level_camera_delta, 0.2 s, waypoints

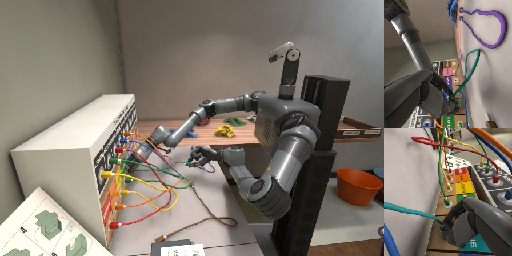R -281 494 826, -67 74 -4, -14 -17 -97, 2, tips 15 32 123, 24 57 124, 6 45 63, -14 43 56. L -4 478 856, -85 44 -28, 44 32 -84, 1, tips 16 -35 123, 25 -60 124, 6 -45 64, -14 -43 56. Base. Camera 567, 0 33 94, 100 -1 0

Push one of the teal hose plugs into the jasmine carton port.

R500500501500500500501t500498500i500501500m500500500r500500500 L500500500500500500499t505484495i499516493m500500500r500500500 B500500500
